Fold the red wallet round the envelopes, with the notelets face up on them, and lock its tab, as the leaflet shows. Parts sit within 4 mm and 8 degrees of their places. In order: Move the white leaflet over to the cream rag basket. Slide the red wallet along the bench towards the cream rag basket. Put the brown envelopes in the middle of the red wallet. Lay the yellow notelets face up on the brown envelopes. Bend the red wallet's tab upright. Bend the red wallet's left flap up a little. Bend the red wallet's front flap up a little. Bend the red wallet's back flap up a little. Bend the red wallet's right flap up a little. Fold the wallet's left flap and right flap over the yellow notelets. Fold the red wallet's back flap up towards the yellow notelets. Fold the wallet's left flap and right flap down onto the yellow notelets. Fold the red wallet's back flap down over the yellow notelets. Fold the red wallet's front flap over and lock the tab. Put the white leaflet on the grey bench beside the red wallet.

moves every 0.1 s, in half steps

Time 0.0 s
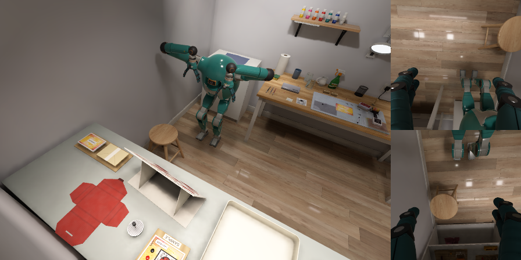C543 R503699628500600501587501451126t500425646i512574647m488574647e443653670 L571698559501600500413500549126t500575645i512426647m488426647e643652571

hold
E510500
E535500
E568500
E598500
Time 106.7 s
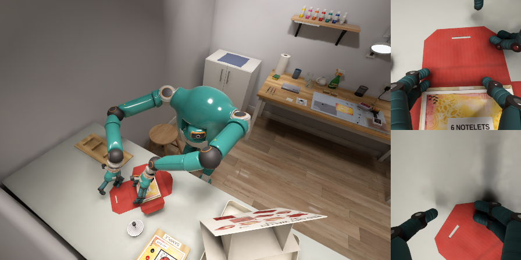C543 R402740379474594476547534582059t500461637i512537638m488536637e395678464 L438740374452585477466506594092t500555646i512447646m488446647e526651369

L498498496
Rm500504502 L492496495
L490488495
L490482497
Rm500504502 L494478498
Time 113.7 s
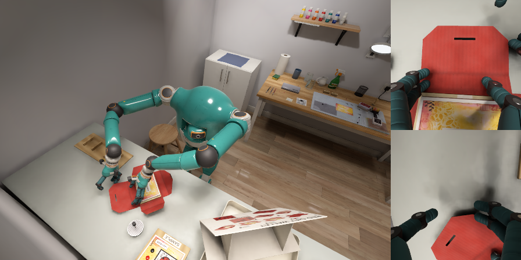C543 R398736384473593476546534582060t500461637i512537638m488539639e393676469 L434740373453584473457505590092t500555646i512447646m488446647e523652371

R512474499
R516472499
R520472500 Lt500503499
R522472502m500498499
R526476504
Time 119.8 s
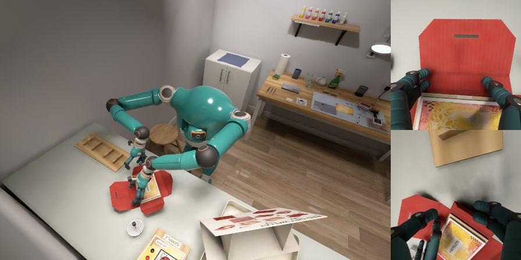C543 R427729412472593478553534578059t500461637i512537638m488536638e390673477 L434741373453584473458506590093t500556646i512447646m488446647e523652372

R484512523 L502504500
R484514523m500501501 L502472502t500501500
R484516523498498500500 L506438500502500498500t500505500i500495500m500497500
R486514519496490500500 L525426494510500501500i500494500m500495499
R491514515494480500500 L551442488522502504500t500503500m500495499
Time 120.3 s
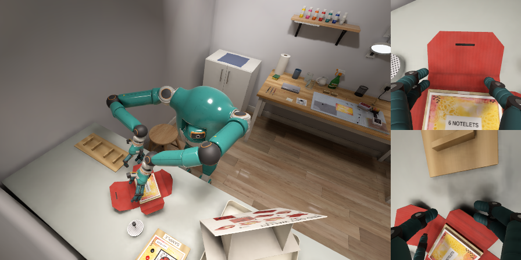C543 R423733418473593476551535579060t500461637i512537638m488537639e388672486 L436730373454585475457504590099t500560645i512443646m488444647e527645370

R494512505490470499500m500500499 L578460478534504505500e606470451
R494508500486462499500 L597474472542506505500m500498500e629486448
R496506498486460499500 L601482468546506506500
R498506496486460499500 L591486463546506506500
R501506492486462499500 L562496451546506502500
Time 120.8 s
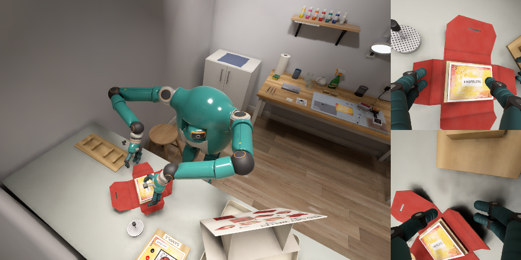C543 R422735418485590459524544587059t500461637i512537638m488537638e387666501 L460722366449586508461469587103t500561645i512441646m488441646e558644358

R503506490488464499500 L531506442547508496500
R503506490488466499500 L512514447543508495500
R501506490488470497500 L506518456534508497500
R500504494492478497500 L502524478520504498500
R502504496496488500500 L498530496
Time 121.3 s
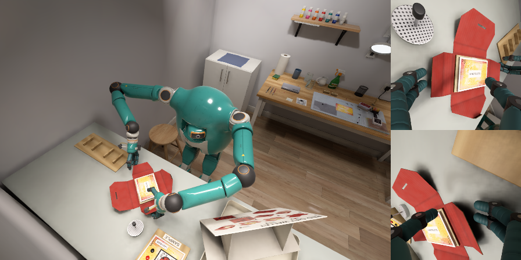C543 R423736415500585448500552585059t500461637i512537638m488537638e388663507 L464725355453579538465443574103t500561645i512441646m488441646e561661356

R500502498498494500500 L498530504
R500502500 L500526504500500500500
L500514502
hold
hold
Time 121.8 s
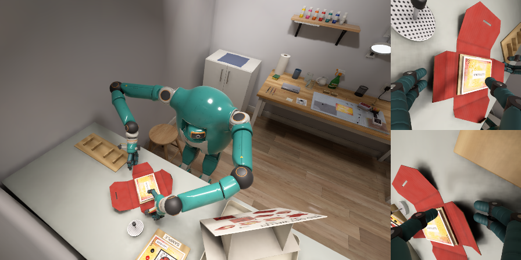C543 R423736415501585447498553585059t500461637i512537638m488537638e388662508 L464730356453579539465443574103t500561645i512441646m488441646e560664356

hold
hold
hold
R502500500
hold
R502500500
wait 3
R504504494 L495502508
R509506487500502500500e498512480 L493504515500502500500
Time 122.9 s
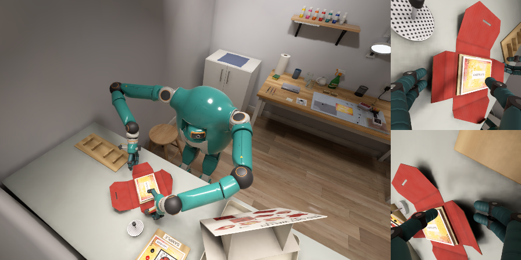C543 R424736414501585447498553585059t500461637i512537638m488537638e388663507 L464730357453579539465443574103t500561645i512441646m488441646e560664356

R514506479 L488506521
R516506473500502500500 L486504525
R516500471 L486498527
R514494475 L488494527
R512488477 L490490525
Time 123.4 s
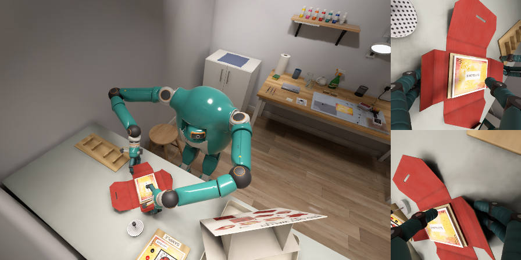C543 R428736408501585447499553585060t500461637i512537638m488538638e387669500 L460730363453579539465443574103t500561645i512440646m488440646e558663356

R512484479 L490486523
R510484481 L490484521e492482501
R510486481 L492484519
R507488485m500499501 L493488515
R507492489 L495494512
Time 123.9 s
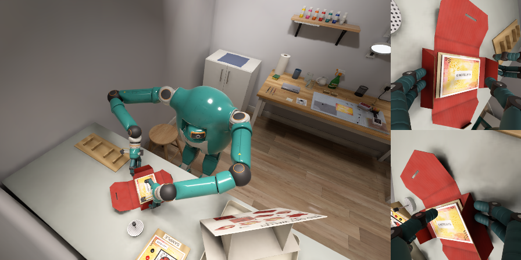C543 R430732403500585447499553585060t500461637i512537638m488539638e387670494 L458726368453579539465443574104t500561645i512440646m488439646e557659357

L495496508m500503501
R502498496m500497500
R500500498 Lm500504501
hold
Rm500496500 Lm500504501
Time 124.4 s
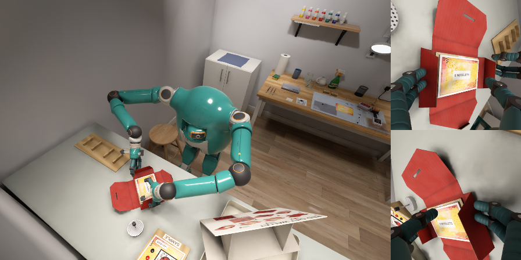C543 R431732402501585447499553585060t500461637i512537638m488539639e387670493 L458726369453579539465443574104t500561645i512440646m488439647e556659357

hold
Rm500496499
Lm500504500
hold
L500500500
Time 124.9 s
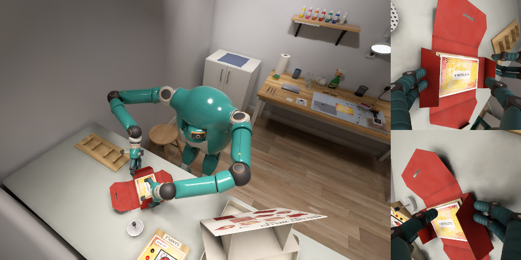C543 R431732402501585447499553585059t500461637i512537638m488537638e387670493 L458726369453579539465443574103t500561645i512440646m488442646e556659357

hold
hold
Rm500499500
Lm500501501
R500500498 L500500502
R503496492 L497498510498500500500
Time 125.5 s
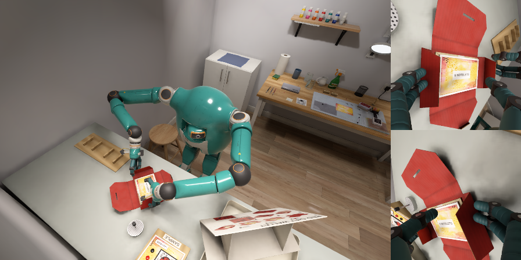C543 R431732402501585447499553585059t500461637i512537638m488537638e387670493 L458726369453579539465443574103t500561645i512440646m488441647e556659357

R507492487 L495496518492500501500
R510490479 L494496528486498503500m500502500
R510492477m500499501 L495498534480496502500
R510494475m500500501 L497504540470494504500
R508494477 L497506540463494505500
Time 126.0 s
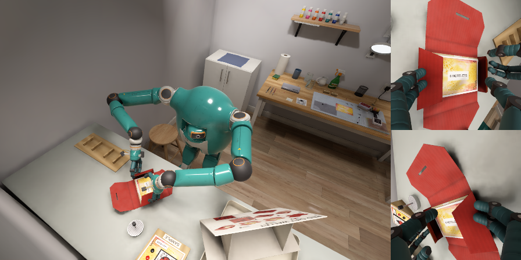C543 R433730397501585447499553585059t500461637i512537638m488537638e388672487 L457725375451584524464456582103t500561645i512440646m488441647e555649358

R506494480 L499506536463494505500
R505494482 L501508532467494505500
R503494484 L504508530467496505500
R505494484 L504510530463494505500
R505496484 L502512526461492507500e467520505
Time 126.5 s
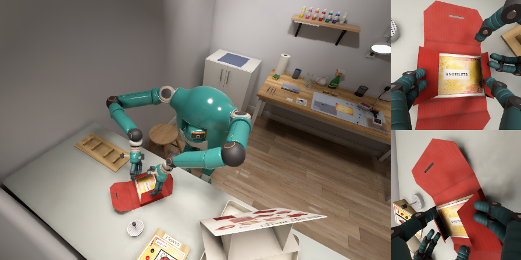C543 R435728393500585447499553585059t500461637i512537638m488537639e389673483 L457728384447584493462483591103t500561645i512440646m488441647e545636363

R503504486 L498516520465492507500m500501500
R501510490 L497520516473494506500
R500514494m500500499 L499522512482496504500
R500514496m500501499 L501522506486498503500m500500501
R500514498 L502520504490498501500
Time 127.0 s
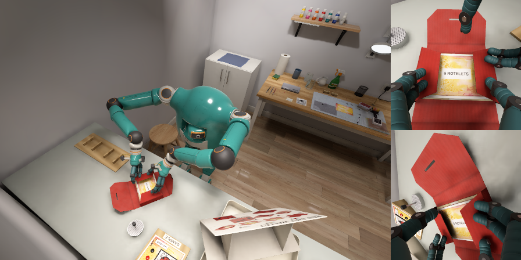C543 R435730390500585447499553585059t500461637i512537638m488536638e390675480 L457732387443577472459503591103t500561645i512440646m488442647e537644364

R500510500 L500518502494498501500
R494500501 L500516502m500499500
R485488507m500500501e493478513 L500514500498500500500t500500501
R473476512 L500514498
R459474515498496498500 L502516498
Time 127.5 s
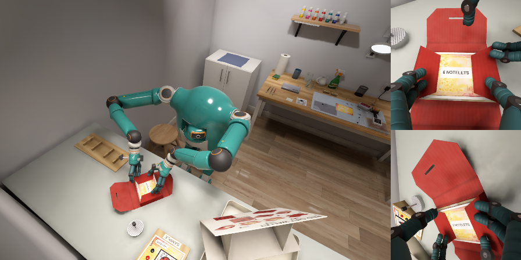C543 R432729392500585447499553585060t500461637i512537638m488538638e389672483 L457734388442575469458505591103t500561645i512440646m488440647e536647364

R439482507492490497500
R423494504488486499500
R416500501486484499500
R416500499486484499500
R428500498488486501500
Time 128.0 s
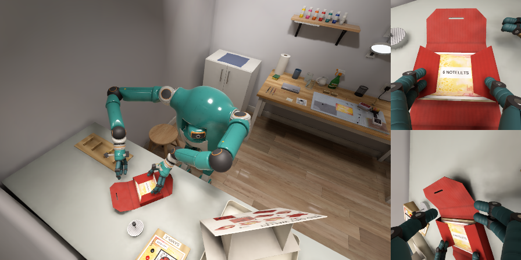C543 R414727393509579439490561578059t500461637i512537638m488537638e387665498 L457734388442575469458505591103t500560646i512440646m488440647e536648364

R446500500492488501500
R472502500496494500500 Lm500501499
hold
hold
Lm500502500
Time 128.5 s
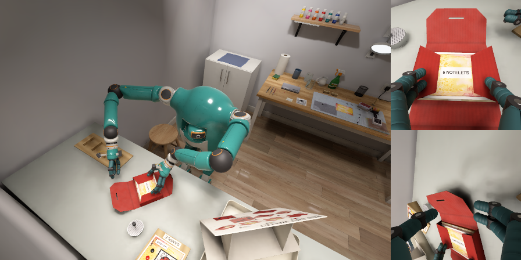C543 R407727393512577437486564575059t500461637i512537638m488537638e387663501 L457734388441575470458504591103t500561646i512440646m488440646e536648364

hold
Lm500502501
hold
R498498498
Lm500502501
hold
R498502500 Lm500502501
hold
R495512494 L500516498t500499500m500502501
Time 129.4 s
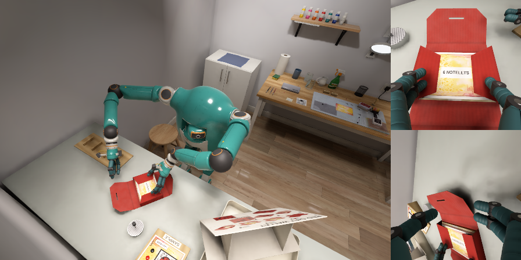C543 R407727393512577437486564575059t500461637i512537638m488537638e387663501 L457734388442575469458505591103t500561646i512440646m488440646e536648364

R487524483
R482536472500498500500 Lm500502501
R481540464e501526466
R489534461
R501520460
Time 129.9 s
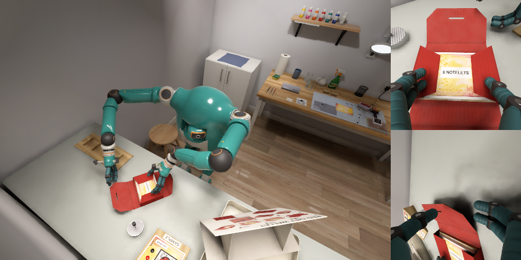C543 R403735385513576437486564575059t500461637i512537638m488537638e387669493 L457734388442575469458505591103t500560645i512440646m488440647e536648364

R509508461
R515498463
R516484473498500500500
R515468487496500500500
R518458501494500500500
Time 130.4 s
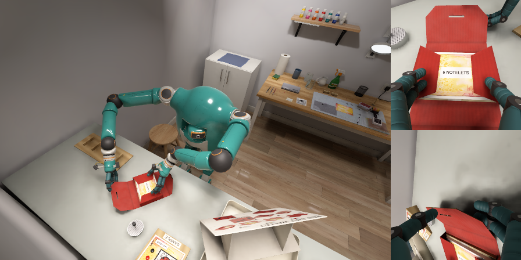C543 R407732378513576436485565574060t500461637i512537638m488538639e388672487 L457734388442575469458505591103t500561645i512440646m488440647e536648364

R523456512492498499500 Lm500503501
R525464514494498498500
R525478514496500498500m500500499
R519502510 Lt500500501
R512528505
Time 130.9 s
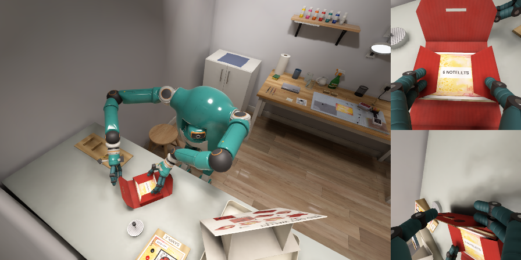C543 R413725381513572432486569571059t500461637i512537638m488537638e387668492 L457734388442575469458505591103t500561645i512440646m488440647e536648364

R510546503 L500516498500500496500
R510552503
R515538507
R521518510
R527500512m500500501e500496504
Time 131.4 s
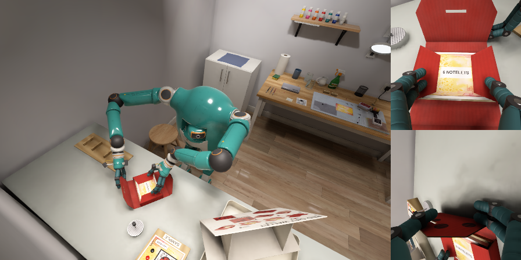C543 R417734383514572432485569571059t500461637i512537638m488537638e388674492 L457734388442576469458505591103t500561646i512440646m488440647e536647364

R531488513502500500500m500501501
R533484511508494501500
R535484509514488501500
R536488507520482504500
R536492503523474508500
